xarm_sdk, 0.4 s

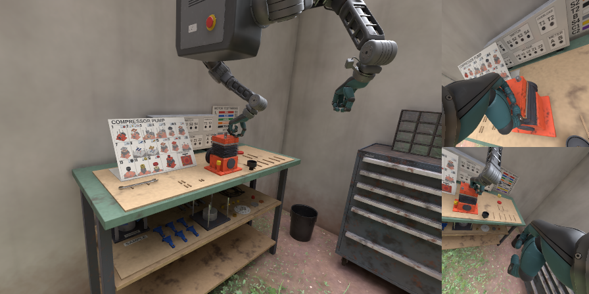R 296 -379 382, 0 1 -100, 65 76 0, 7, tips 17 31 106, 18 62 107, 7 44 74, -10 40 66. L 264 113 199, 0 1 -100, 46 -89 -1, 2, tips 20 -34 106, 19 -58 107, 7 -44 63, -10 -42 56. Base. Camera -588 -673 425, 67 70 -24, 73 -68 6
right.set_servo_cartesian([295.8, -379.1, 382.0, 179.8, -0.3, 139.6])
right.set_gripper_position(59)
right.move_thumb(17.3, 31.3, 105.9)
right.move_index(18.2, 62.2, 107.3)
right.move_middle(6.6, 43.7, 73.9)
right.move_ring(-9.8, 40.4, 65.7)
left.set_servo_cartesian([264.5, 113.3, 198.6, -179.4, -0.2, 27.2])
left.set_gripper_position(21)
left.move_thumb(19.8, -33.9, 105.9)
left.move_index(18.8, -58.0, 107.4)
left.move_middle(6.6, -44.5, 62.9)
left.move_ring(-9.8, -42.3, 56.2)
base.move(0.0, 0.0, 0.0)

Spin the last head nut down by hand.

right.set_servo_cartesian([295.1, -379.0, 381.9, 179.8, -0.3, 139.6])
right.set_gripper_position(54)
right.move_thumb(17.4, 31.4, 105.9)
right.move_index(18.2, 61.7, 107.2)
right.move_middle(6.6, 43.7, 73.3)
right.move_ring(-9.9, 40.4, 65.8)
left.set_servo_cartesian([261.9, 113.0, 198.6, -178.9, 0.2, 7.8])
left.set_gripper_position(0)
left.move_thumb(16.7, -39.9, 102.9)
left.move_index(19.9, -54.4, 104.7)
left.move_middle(6.6, -45.5, 62.9)
left.move_ring(-9.8, -43.3, 55.2)
base.move(-0.2, 0.0, 0.0)
